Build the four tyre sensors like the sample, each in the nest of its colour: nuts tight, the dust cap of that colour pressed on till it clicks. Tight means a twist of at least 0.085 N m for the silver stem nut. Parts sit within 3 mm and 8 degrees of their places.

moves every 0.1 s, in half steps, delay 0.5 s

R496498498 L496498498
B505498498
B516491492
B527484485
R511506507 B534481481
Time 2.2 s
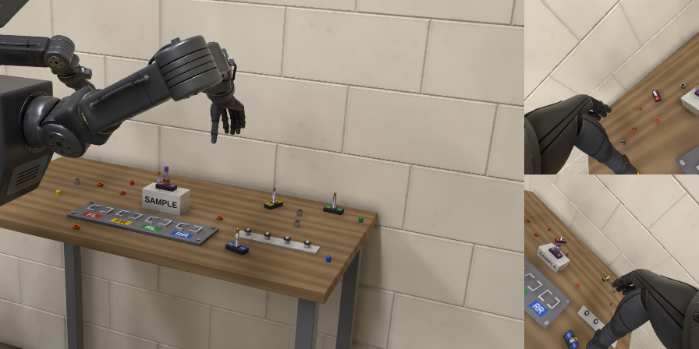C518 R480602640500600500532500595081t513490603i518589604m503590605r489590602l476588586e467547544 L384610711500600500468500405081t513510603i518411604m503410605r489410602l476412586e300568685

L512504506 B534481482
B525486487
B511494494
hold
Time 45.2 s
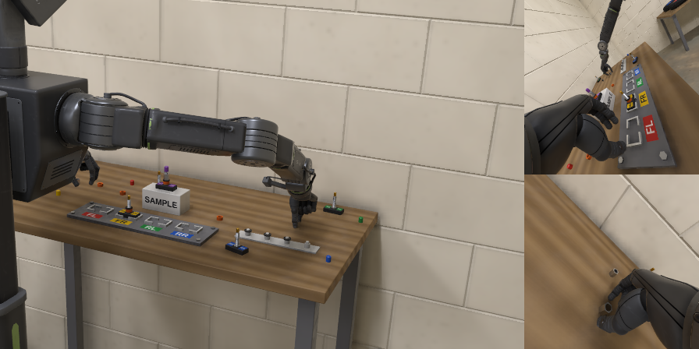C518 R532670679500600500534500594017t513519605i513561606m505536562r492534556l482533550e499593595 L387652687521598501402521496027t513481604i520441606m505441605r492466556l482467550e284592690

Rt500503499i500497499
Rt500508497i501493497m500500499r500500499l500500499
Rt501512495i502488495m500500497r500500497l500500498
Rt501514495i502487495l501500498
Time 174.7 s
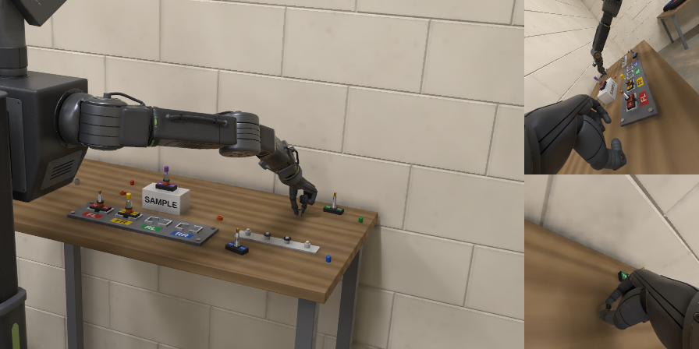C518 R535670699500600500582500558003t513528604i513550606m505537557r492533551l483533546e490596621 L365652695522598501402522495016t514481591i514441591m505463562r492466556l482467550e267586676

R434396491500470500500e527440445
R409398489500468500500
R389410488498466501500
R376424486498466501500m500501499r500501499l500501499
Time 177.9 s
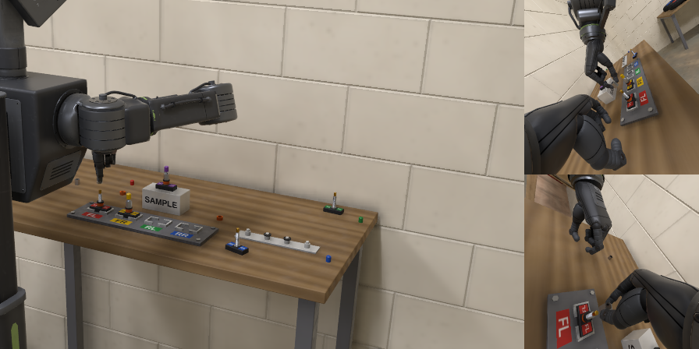C518 R397649686500600499466501594003t513529605i513550606m505538553r492536547l482535543e475585642 L365652695522598501402522495016t514481591i514441591m505463562r492466556l482467550e267586676

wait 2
R505500496 L505498496
hold
R505500496 L505498496
hold
Rt500512496i502487495
hold
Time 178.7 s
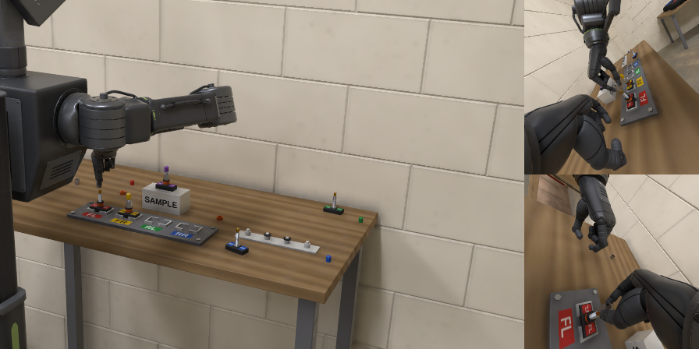C518 R397651685500600500466500594003t513529605i513550606m505538553r492536547l482535543e475586642 L365652695522598501403522495016t514481591i514441591m505463562r492466556l482467550e267586676

hold
Lt501499500i500499501
Lt515491503i499488505m500500508r500500502
Lt534476499i501471507m498486532r499499517l501502506
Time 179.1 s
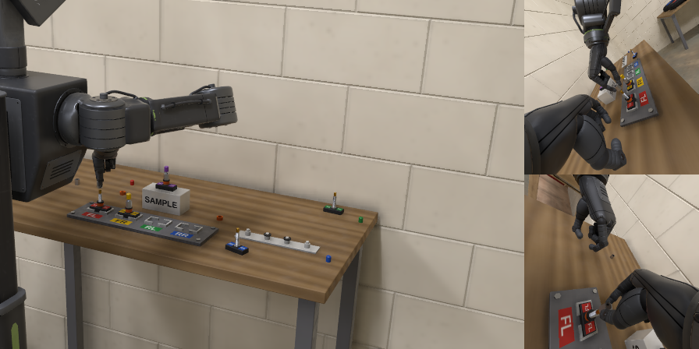C518 R398651685500600500466500594003t513529605i513550606m505538553r492536547l482535543e476586641 L365652695522598501403522495016t514481591i514441591m505463562r492466556l482467550e268585676

Lt540460488i503453498m498446542r496473542l496490529
Lt528451476i507456489m499417520r494429535l487456536
Lt502452471i507469484m500422491r494414507l482433516
Li506486489l487443496
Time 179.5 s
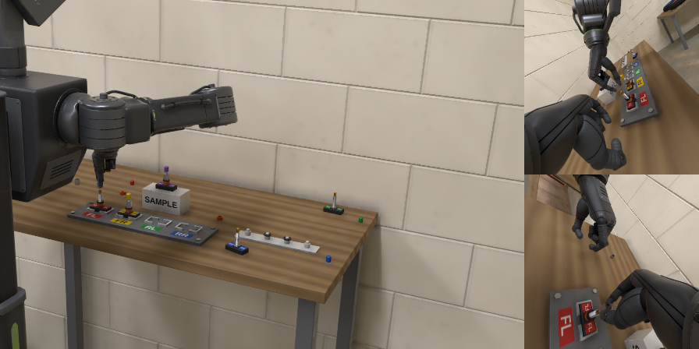C518 R398651685500600500466500594003t513528604i513550606m505538553r492536547l482535543e476586641 L365652695522598501403522495016t514480591i514440592m505463563r492466556l482467550e268585676

Lt492485489i503498498m500490492r500482490l495477491
Lt495498500i502506505m500512509l499494495
Lt495507509i502514512m501553518r502533516l501509506
Lt489513514i502517513m501584491r504571501l508540508
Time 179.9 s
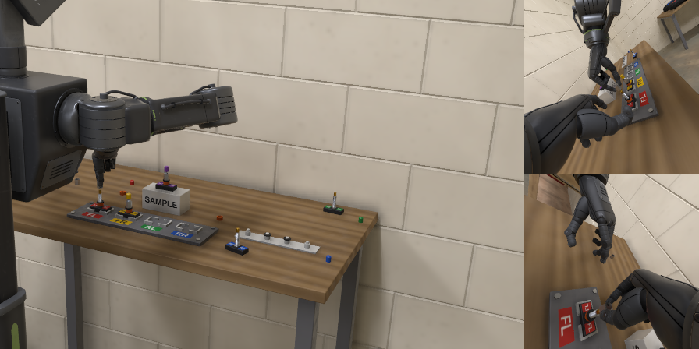C518 R398651685500600500466500594003t513528604i513550606m505538553r492536547l482535543e476586641 L365652695522598501402522495030t559437578i518390591m503399604r487422602l474445587e268585676

Lt482517513i501518512m501575456r506579466l515563486
Lt483513508r505552452l513553463
Lt488506502i500508504r502515460l510524461
Lt496503501l503503481
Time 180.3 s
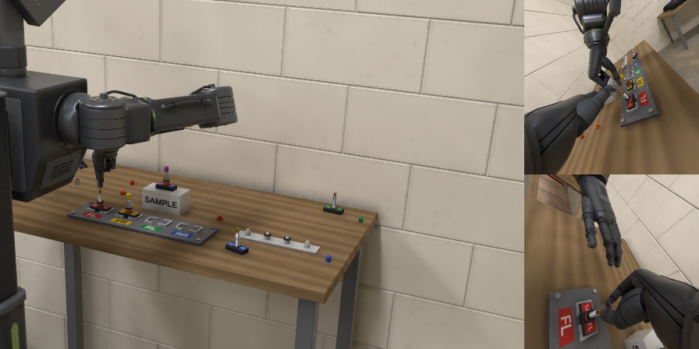C518 R398651685500600500466500594003t513528604i513550606m505538553r492536547l482535543e476586641 L365652695522598501403522495018t549415564i523386587m503383596r486387589l466404578e268585676

Lt499502501m500499495r500499494l501500495
R502500499 L505502496l500499497
R503506497 L515508493
R503514497 L528520486t500501500
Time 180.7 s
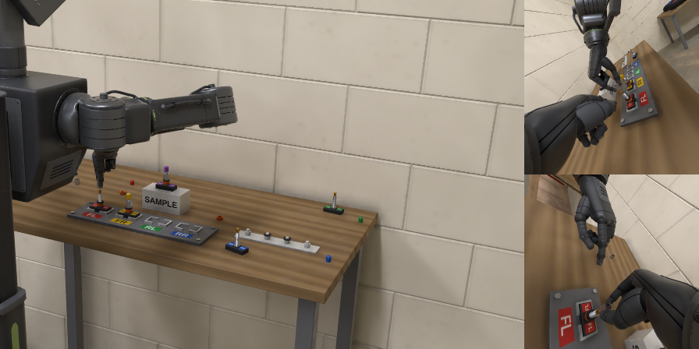C518 R398651685500600500466500594003t513528604i513550606m505538553r492536547l482535543e476586641 L365652695522598501403522495000t532430578i524404600m504467564r492469566l479466568e268585676

R503518497 L542532482
R502520499 L554544477
R500518497 L560550474500500500500
R500520497 L554556474
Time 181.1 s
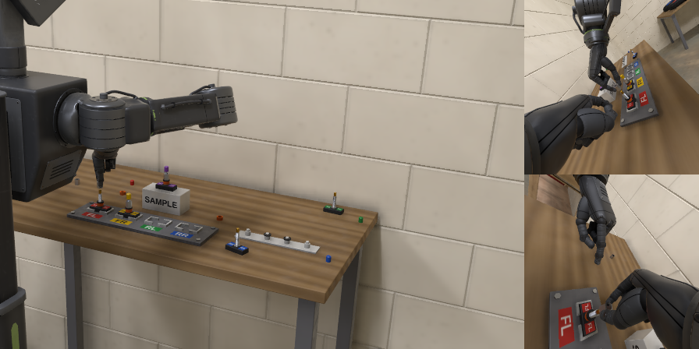C518 R398651685500600500466500594003t513528604i513550606m505538553r492536547l482535543e476586641 L366652695522598501403522495000t528434580i524408602m504466554r492468550l482469547e268586677

R500522497 L543556479500500500500
R500524497 L527550485
R500522497 L513542491
R500520497 L506532495
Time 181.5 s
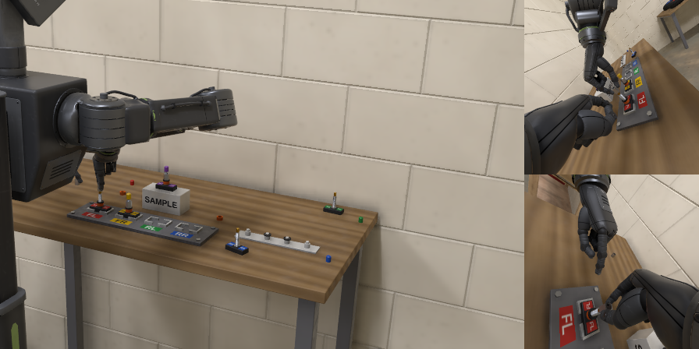C518 R398654685500600499466500594003t512528604i513550606m505538553r492536547l482535543e476588641 L371657693521598501402521495000t528434579i524408602m504466554r492468550l481468546e273587682

L503522497
Rt502512496 L500516497
hold
hold
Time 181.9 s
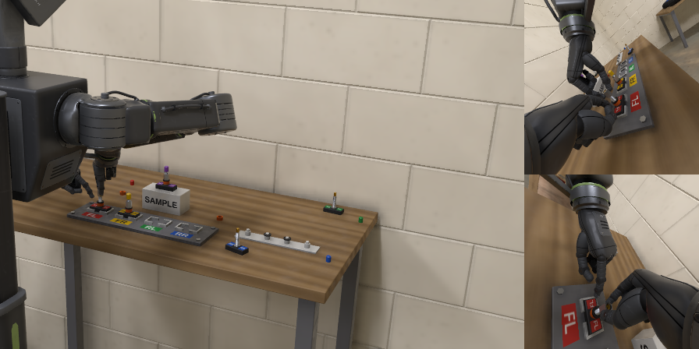C518 R398657685500600499466500594003t512528604i513550606m505538553r492536547l482535543e476591641 L379666690521598501402521495000t528434579i524408602m504466554r492468550l482468546e280596687

hold
Rt501513496 Li500503501
Rt501504499i501497499m500500501r500500501l500500501
Rt500495500i500505500m500500502r500499502 Li500504501
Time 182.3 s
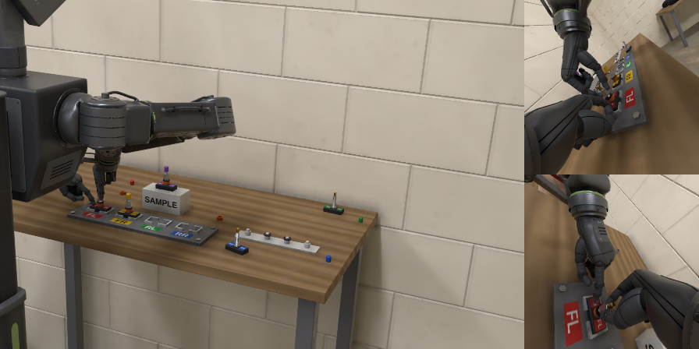C518 R398660685500600499466500594003t513528605i513550605m505538553r492536547l482535543e475593641 L380670689521598501402521495000t528434579i524407602m504466554r492468550l482468546e281599687

Rt498496500i502504500m500500503l500499502
Rt494498500i505502500r500500502
Rt491502500i509498500m500500502r500500502l501499502
Rt490505500i509496500
Rt494506500i505494500 Li500504502
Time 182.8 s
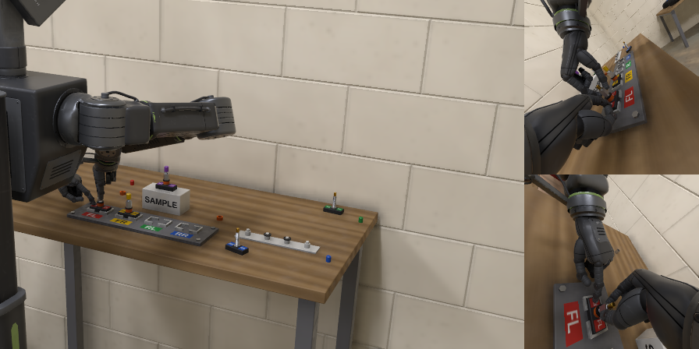C518 R398660685500600500466500594004t513528605i513550606m505538553r492536548l482535543e475593641 L380671689522598501403522495000t528434579i524406601m504466554r492468550l482468546e281599687

Rt501508500i499492499m500500501r500500501
Rt509511499i495488497l500500501 Li500505502
Rt511512498i494487496 Li500506502
Rt512507499i496491497m500500501r500500501
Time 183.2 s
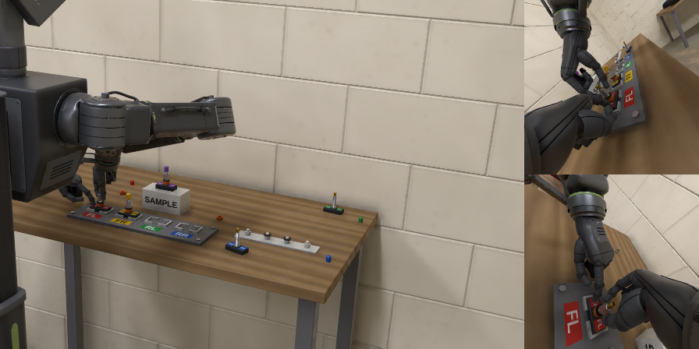C518 R398660685500600500466500594006t504526605i522551606m505538556r492535551l482534546e475593641 L380671689522598501403522495000t528434579i524406601m504466554r492468550l482468546e281600687

Rt511507498i496491496
Rt511508497 Li500506502
Rt509510496i496490495
Rt509511496 Li500506503
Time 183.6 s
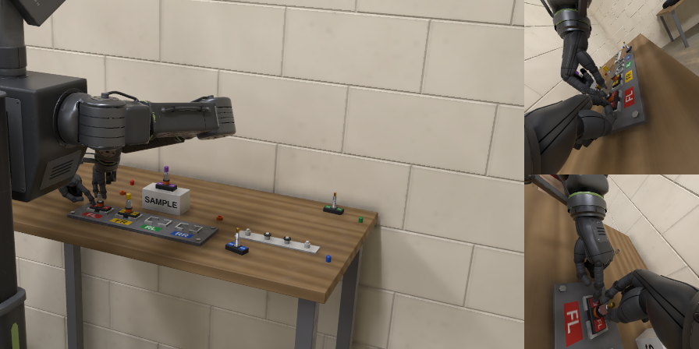C518 R398660685500600500466500594000t504532605i521546606m505538557r492535551l482534546e475593641 L380671689522597501403522495000t528434579i524407601m504466554r492468550l482468546e281600687

Rt508513496i497488495
Rt508513495
Rt507514495 Li500505502
hold
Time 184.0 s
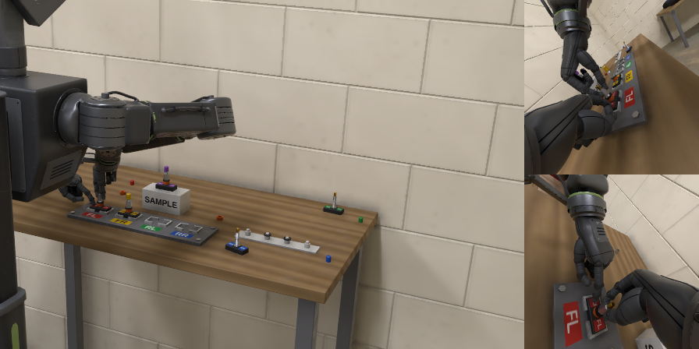C518 R398660685500600500466500594001t508529605i519548606m505538558r492535552l482534547e475593641 L380671689522597501403522495000t528434579i524407601m504466554r492468550l482468546e281600687

Rt501499500i499502500
Rt501496500i499505500
hold
Rt497497500i503503500
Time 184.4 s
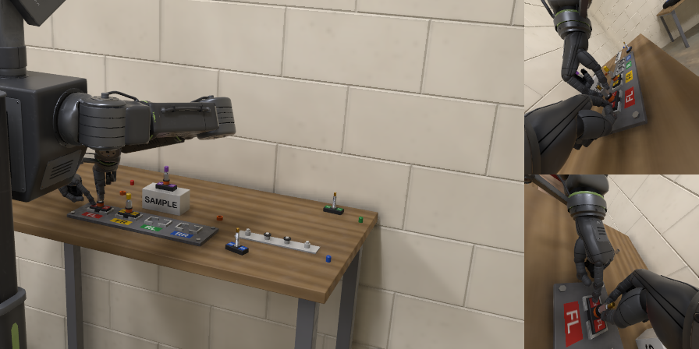C518 R398660685500600500466500594003t512528605i514549606m505538558r492535552l482534547e475593641 L380670689522597501403522495000t528434579i524407602m504466554r492468550l482468546e281599687

Rt492500500i508499500
Rt488504500i510496500 Li500505501
Rt491506499i508494499
Rt498508499i502493499
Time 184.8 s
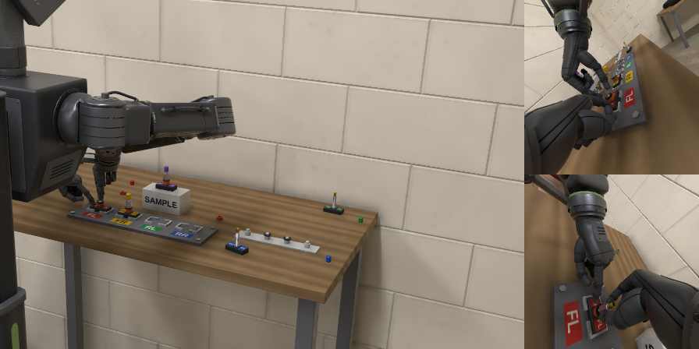C518 R398660685500600500466500594008t513525605i513553606m505538558r492535552l482534547e475593641 L380670689523597501403523495000t528434579i524407602m504466554r492468550l482468546e281599687

Rt506511499i497490498 Li500507502
Rt510513498i494487496
Rt511508499i495491497
hold
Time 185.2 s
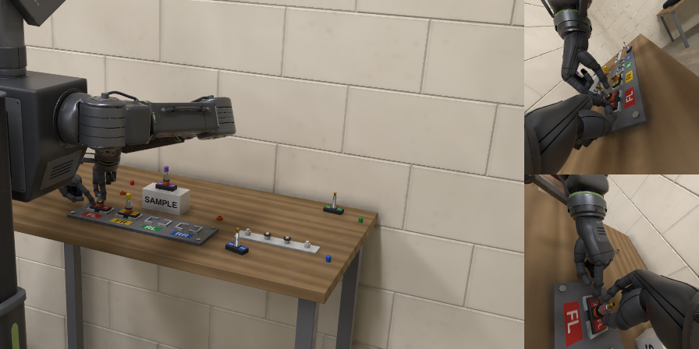C518 R398660685500600500466500594005t502527605i523550606m505538558r492535552l482534547e475593641 L380671689522597501403522495000t528434579i524407602m504466554r492468550l482468546e281600687

Rt511508498
Rt510509497i497490496
Rt510510496i497489495
Rt509511496i496489495 Li499507502
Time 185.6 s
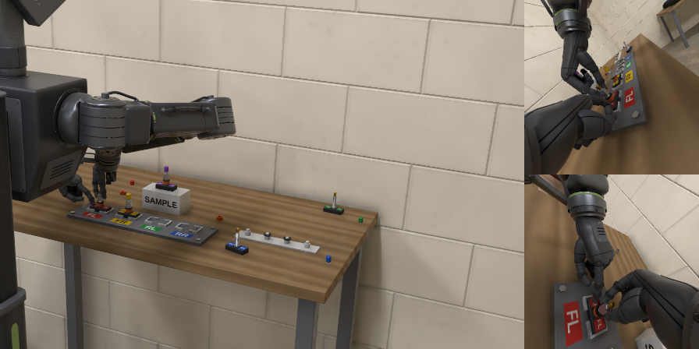C518 R398660685500600500466500594000t505532605i521546606m505538558r492535552l482534547e475593641 L380670689522597501403522495000t528434579i524407601m504466554r492468550l482468546e281600687

Rt509512496i497488495
Rt508513495
Rt507514495 Li499508503
Rt502500500i498501500
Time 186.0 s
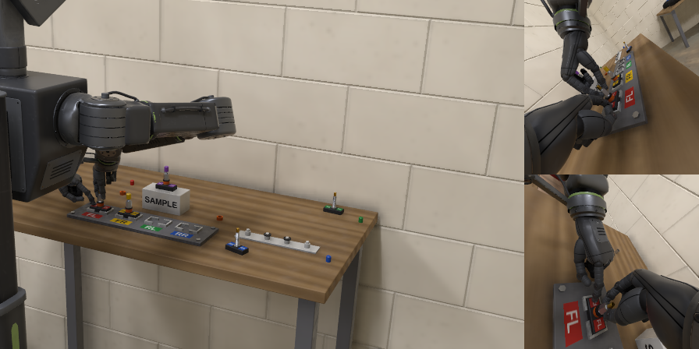C518 R398660685500600500466500594001t508530605i519548606m505538558r492535552l482534547e475593641 L380671689522597501403522495000t528434579i524407602m504466554r492468550l482468546e281600687

Rt502497500i498504500
Rt501496500i498505500 Li500507503
Rt498497499i501503499
Rt493499500i506501500
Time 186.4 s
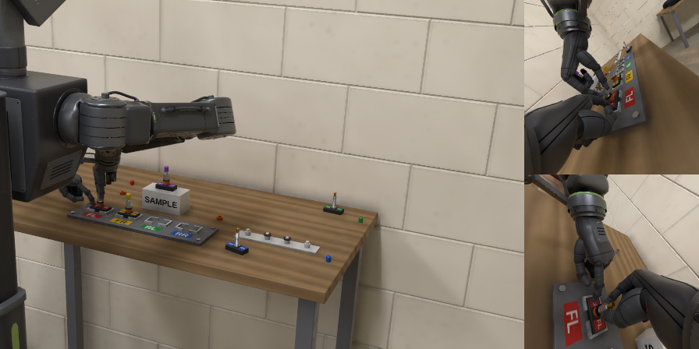C518 R398660685500600500466500594003t512528605i515549606m505538558r492535552l482534547e475593641 L380671689522597501403522495000t528434579i524408601m504466554r492468550l482468546e281600687

Rt490502500i510497500 Li500507502
Rt490505500i510495500 Li500506502
Rt495507499i505493499
Rt503510499i499491498 Li500507502
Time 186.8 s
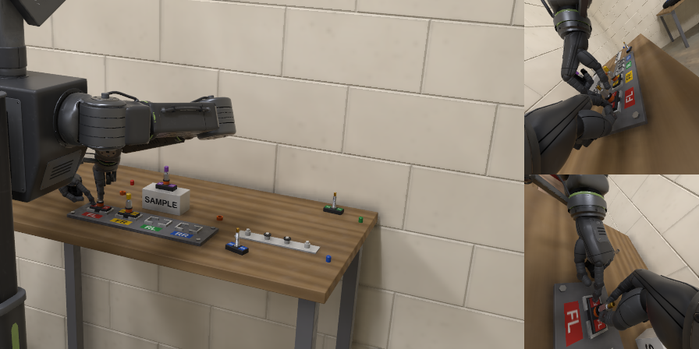C518 R398660685500600500466500594008t513525605i513553606m505538558r492535552l482534547e475593641 L380670689522597501403522495000t528434579i524407602m504466554r492468550l482468546e281600687

Rt509512498i494488496
Rt510512498i494488496
Rt511507499i496491497
R502500499i497491497
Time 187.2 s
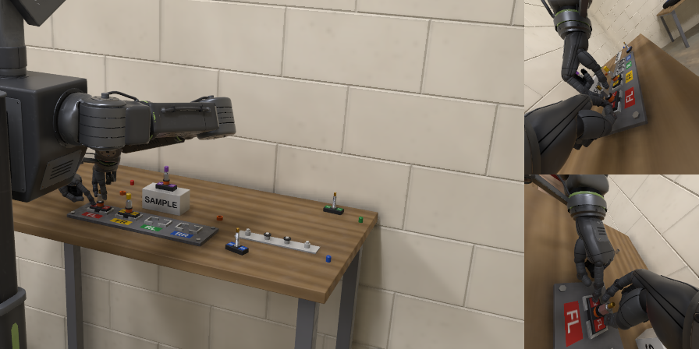C518 R398660685500600500466500594005t503527605i523550606m505538558r492535552l482534547e475593641 L380670689522597501403523495000t528434579i524407602m504466554r492468550l482468546e281599687

Rt510508498i496491496
Rt510510496i496490495
Ri496489495 Li499507502
Rt509512495
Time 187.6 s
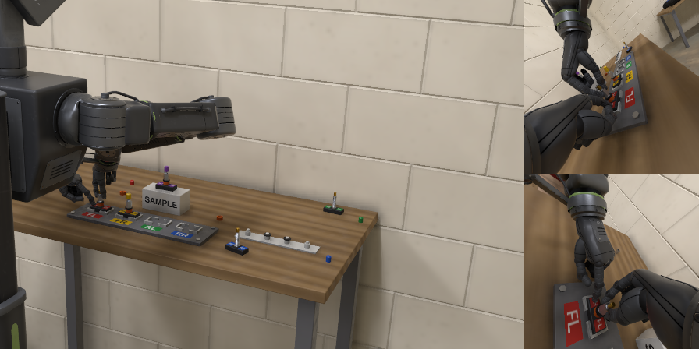C518 R398660685500600500466500594000t505532605i521546606m505538558r492535552l482534547e475593641 L380670689522597501403522495000t528434579i524408602m504466554r492468550l482468546e281600687

Rt508513495
hold
hold
Rt501498500i498502500
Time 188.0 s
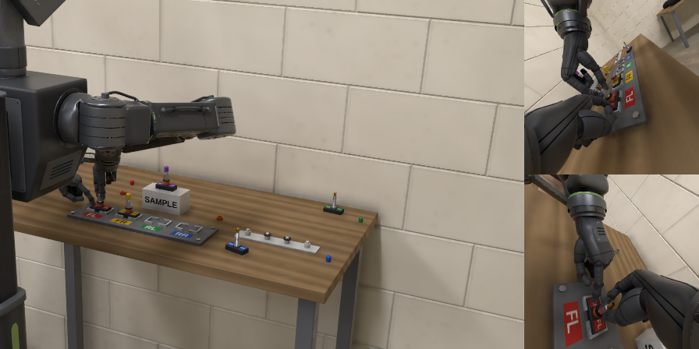C518 R398660685500600500466500594002t509529605i518548606m505538558r492535552l482534547e475593641 L380670689522597501403522495000t528434579i524408602m504466554r492468550l482468546e281600687

Rt501495500i498505500
Rt500496500i499505500
Rt495498500i504502500
Rt490502500i508499500
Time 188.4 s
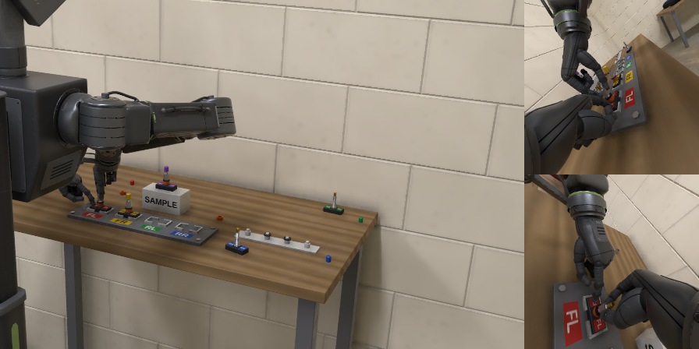C518 R398660685500600500466500594003t513528605i515549606m505538558r492535552l482534547e475593641 L380670689522597501403522495000t528434579i524408602m504466554r492468550l482468546e281600687

Rt489505500i510495500
Rt493506500i507494500 Li500507503
Rt500508500i501492499
Rt507511499i496489497
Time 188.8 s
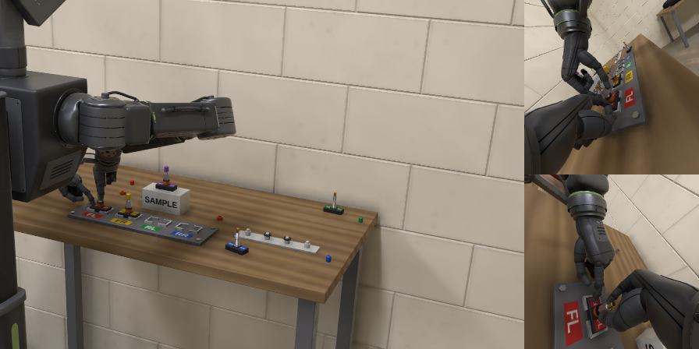C518 R398660685500600500466500594010t512524605i514554606m505538558r492535552l482534547e475593641 L380670689522597501403522495000t528434579i524408602m504466554r492468550l482468546e281600687

Rt510513497i494487495 Li500507502
Rt511507499i495491497
Rt511507498
Ri496491496 Li500507502
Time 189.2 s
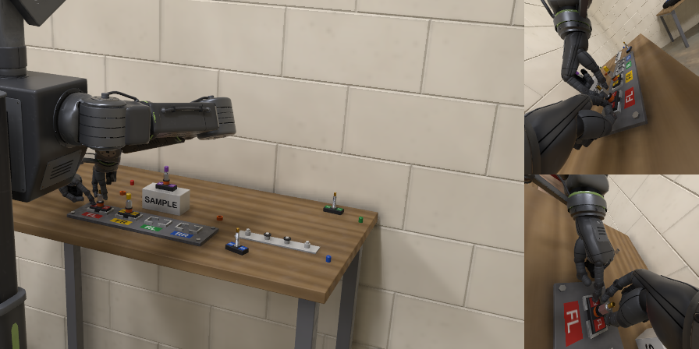C518 R398660685500600500466500594001t502530605i523548606m505538558r492535552l482534547e475593641 L380670689522597501403522495000t528434579i524407602m504466554r492468550l482468546e281599687

Rt510510497
Rt509511496i497489495
Rt508512495
Rt508513495i498488495
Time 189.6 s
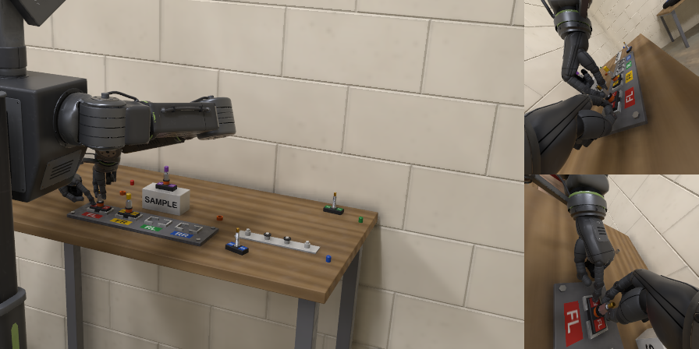C518 R398660685500600500466500594000t506531605i520547606m505538558r492535552l482534547e475593641 L380670689522597501403522495000t528434579i524408602m504466554r492468550l482468546e281599687

Ri499487495
hold
Rt502499500i498501500
Rt501496500i498504500
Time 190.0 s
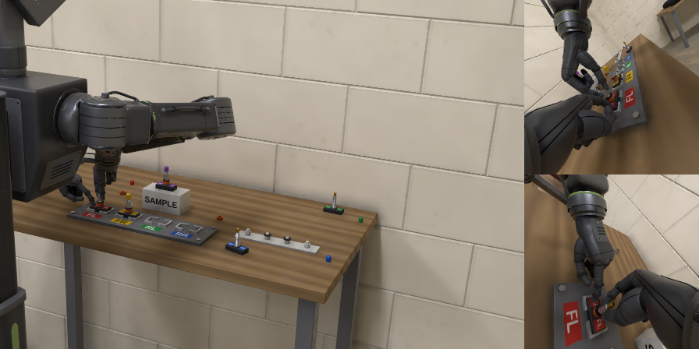C518 R398660685500600500466500594002t510529605i517549606m505538558r492535552l482534547e475593641 L380670689522597501403522495000t528434579i524408602m504466554r492468550l482468546e281600687

Rt501496500i499505500 Li499507502
Rt497497499i502503499
Rt493500500i507500500
Rt489504500i510497500
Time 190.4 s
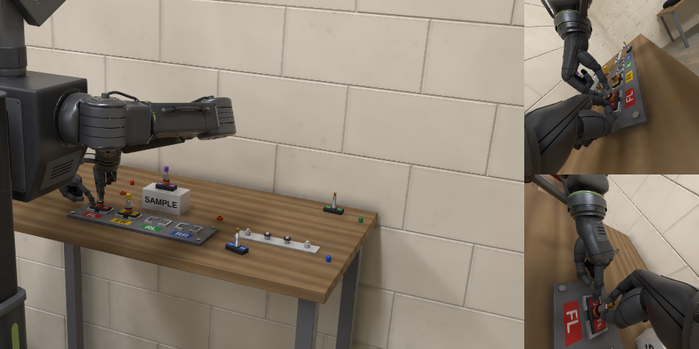C518 R398660685500600500466500594004t513528605i514550606m505538558r492535552l482534547e475593641 L380670689522597501403522495000t528434579i524408602m504466554r492468550l482468546e281600687

Rt490505500i509495500
Rt496507499i503493499
Rt504510499i497490498
Rt510513498i494487496 Li500508503
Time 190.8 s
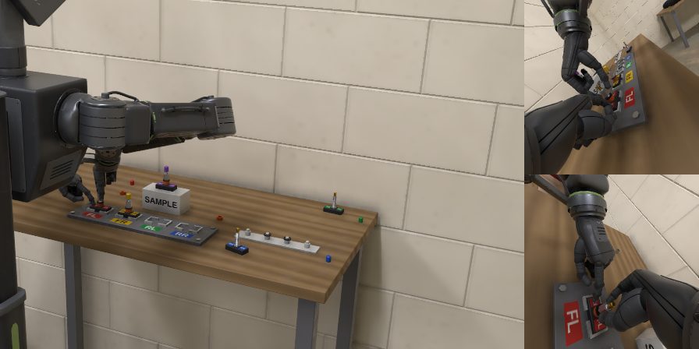C518 R398660685500600500466500594009t512524605i514554605m505538558r492535552l482534547e475593641 L380670689522597501403522495000t528434579i524408602m504466554r492468550l482468546e281600687

Rt512508499i495490497
hold
Ri496491496
Rt509509497
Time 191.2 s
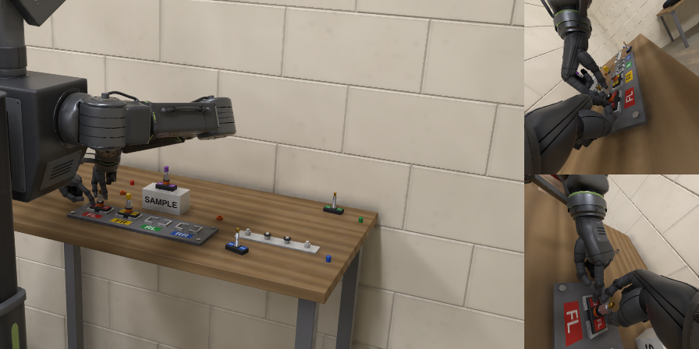C518 R398660685500600500466500594000t503531604i523547605m505538558r492535552l482534547e475593641 L380670689522597501403522495000t528434579i524408602m504466554r492468550l482468546e281600687

Rt509510496i496489495
Rt509511496
R500500497t509512496i497488495
Rt508513495
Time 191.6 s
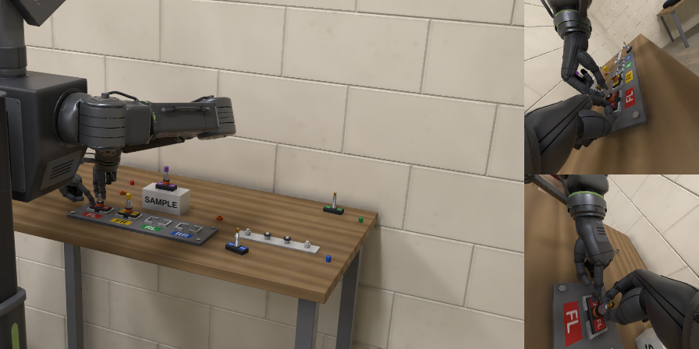C518 R398660685500600500466500594000t507531605i521547606m505538558r492535552l482534547e475593641 L380670689522597501403522495000t528434579i524408602m504466554r492468550l482468546e281599687

Rt507514495
Rt502500500i499500500
Rt501497500i500503500
Rt501496500i500505500 Li499507502
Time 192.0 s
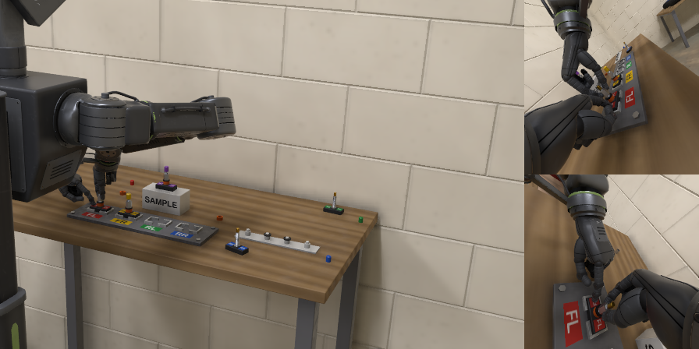C518 R398660685500600500466500594003t510528605i516549606m505538558r492535552l482534547e475593641 L380670689523597501403523495000t528434579i524408602m504466554r492468550l482468546e281600687

Rt499497499i501503499
Rt494499500i505501500
Rt490502500i509498500
Rt489505500i510495500
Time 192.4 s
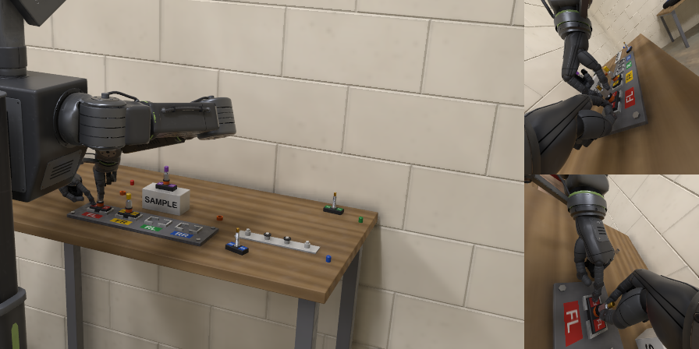C518 R398660685500600500466500594005t513527605i513551606m505538558r492535552l482534547e475593641 L380670689523597501403523495000t528434579i524408602m504466554r492468550l482468546e281599687

Rt494506500i506494500
Rt501509499i499492498
Rt508512498i495488496
Rt510512498i494487496 Li500507502
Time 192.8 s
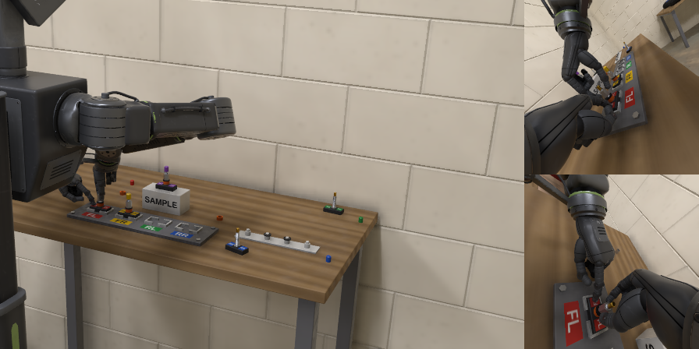C518 R398660685500600500466500594009t510524605i516554606m505538558r492535552l482534547e475593641 L380670689522597501403522495000t528434579i524408602m504466554r492468550l482468546e281600687

Rt511507499i496491497
Ri496491497
Rt510508498i496491496
Rt510509497i496490495
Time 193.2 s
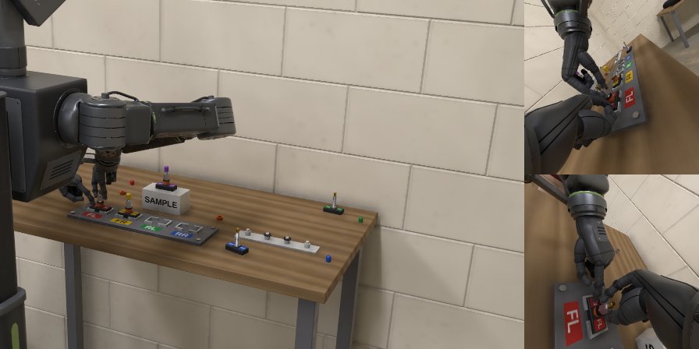C518 R398660685500600500466500594000t504532604i522546605m505538558r492535552l482534547e475593641 L380670689522597501403522495000t528434579i524408602m504466554r492468550l482468546e281600687

Rt510511496i496489495
Rt509512495 Li500507503
hold
Rt507514495i499487495
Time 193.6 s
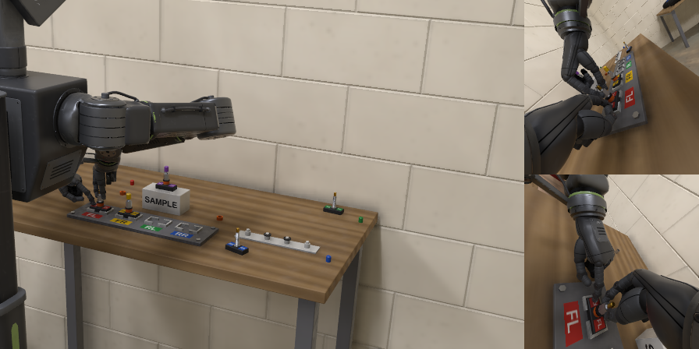C518 R398660685500600500466500594000t507530605i520547606m505538558r492535552l482534547e475593641 L380670689522597501403522495000t528434579i524408602m504466554r492468550l482468546e281600687

hold
Rt503499500i498502500
Rt502496500i499505500
Rt501496500
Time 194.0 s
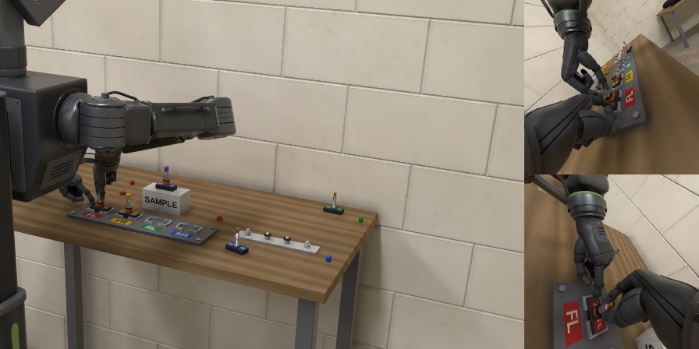C518 R398660685500600500466500594003t510528605i516549606m505538558r492535552l482534547e475593641 L380670689522597501403522495000t528434579i524407602m504466554r492468550l482468546e281599687

Rt496497500i503503500 Li499507502
Rt492500500i508499500
Rt488504500i510496500
Rt492506499i508494499
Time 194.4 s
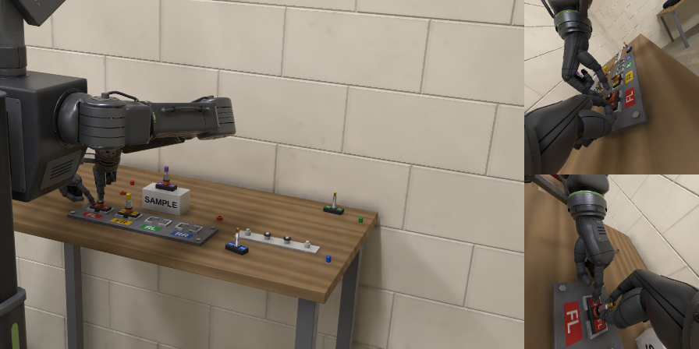C518 R398660685500600500466500594006t513526605i513551606m505538558r492535552l482534547e475593641 L380670689523597501403523495000t528434579i524408602m504466554r492468550l482468546e281599687

Rt498508499i502493499
Rt506511499i497490498 Li500507502
Rt510513498i494487496
Rt511507499i495490497
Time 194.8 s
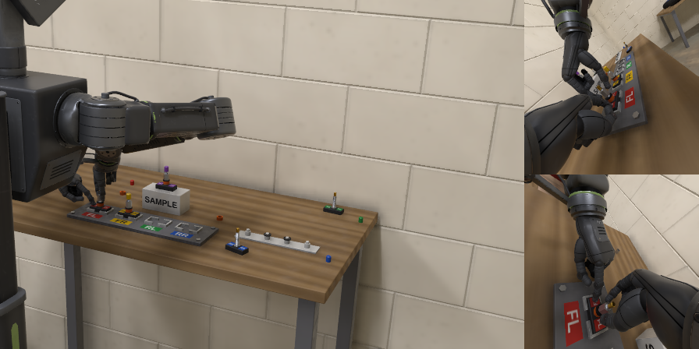C518 R398660685500600500466500594008t506525605i520552606m505538558r492535552l482534547e475593641 L380670689522597501403523495000t528434579i524408602m504466554r492468550l482468546e281600687

Rt511507499
Rt510508498i496491496
Rt509509497i496490495
Rt509510496
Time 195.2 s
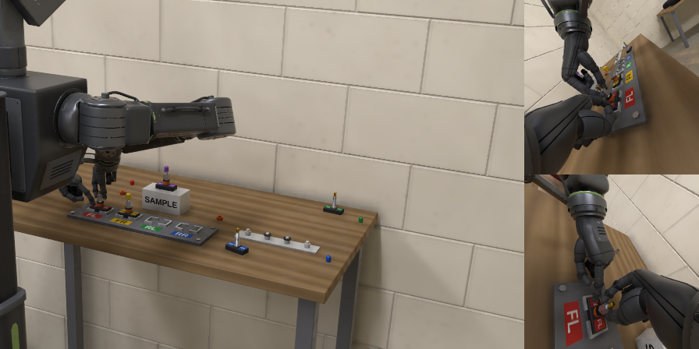C518 R398660685500600500466500594000t504532605i522546605m505538558r492535552l482534547e475593641 L380670689522597501403522495000t528434579i524408602m504466554r492468550l482468546e281599687

Rt509512496i497488495
Rt509513495
hold
Ri500487495
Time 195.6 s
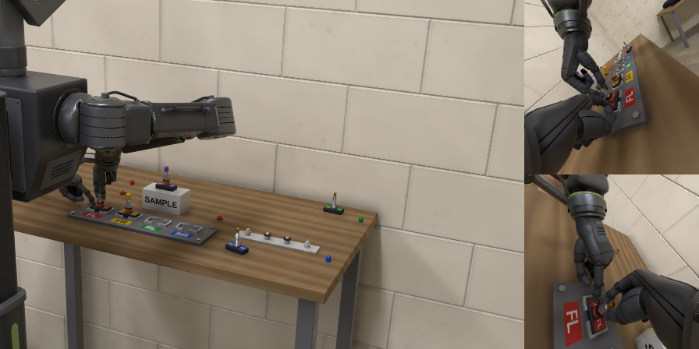C518 R398660685500600500466500594000t507530605i519548606m505538558r492535552l482534547e475593641 L380670689522597501403522495000t528434579i524408602m504466554r492468550l482468546e281600687

Rt502500500i498501500
Rt501497500i498504500
Rt501496500i499505500
Rt499497499i502503499
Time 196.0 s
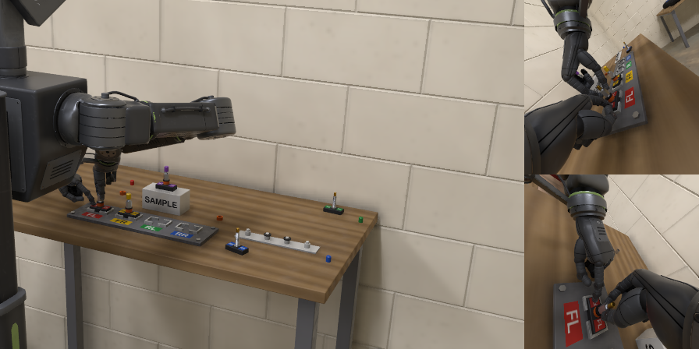C518 R398660685500600500466500594003t511528605i515549606m505538558r492535552l482534547e475593641 L380670689522597501403522495000t528434579i524408602m504466554r492468550l482468546e281600687

Rt493499500i506501500
Rt490502500i510497500
Rt489505500i509495500
Rt495507499i505493499
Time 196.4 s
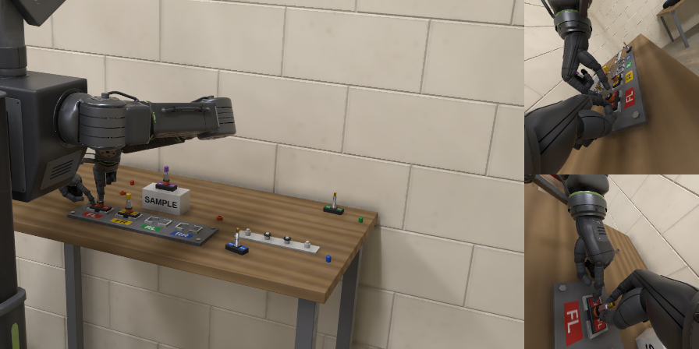C518 R398660685500600500466500594007t513526605i513553606m505538558r492535552l482534547e475593641 L380670689522597501403522495000t528434579i524408602m504466554r492468550l482468546e281600687

Rt503510499i498491498 Li499507502
Rt509512498i494488496
Rt510512498i494488496
Rt511507499i496491497
